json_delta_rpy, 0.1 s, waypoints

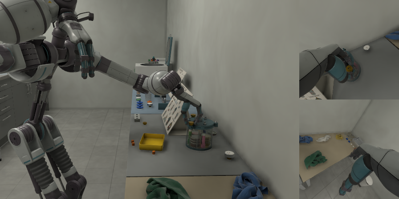R 460 -387 1298, -1 0 -100, 75 -67 -1, 119, tips 21 -14 152, 30 130 154, 6 130 155. L 763 173 967, 0 -3 -100, -85 -52 1, 26, tips 22 -36 153, 33 -81 155, 9 -82 154. Base. Camera 953 -1176 1417, -29 93 -24, 95 30 1

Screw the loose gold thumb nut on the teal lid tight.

{"right": {"position": {"x": 0.2, "y": 0.2, "z": -0.1}, "rotation": {"roll": 0.1, "pitch": 0.0, "yaw": 0.1}, "thumb": {"thumb_x": -0.1, "thumb_y": 0.1, "thumb_z": 0.0}, "index": {"index_x": 0.0, "index_y": -0.1, "index_z": 0.0}, "middle": {"middle_x": -0.1, "middle_y": -0.1, "middle_z": 0.0}}, "left": {"position": {"x": 1.5, "y": -0.2, "z": 0.1}, "rotation": {"roll": 0.8, "pitch": -0.3, "yaw": 26.7}, "grip": 0.03, "thumb": {"thumb_x": 1.1, "thumb_y": -15.6, "thumb_z": -3.9}, "index": {"index_x": -1.0, "index_y": 7.7, "index_z": -2.2}, "middle": {"middle_x": 0.0, "middle_y": 7.3, "middle_z": -2.2}}, "base": {"forward": 0.1, "left": -0.6, "turn_left": 0.0}}
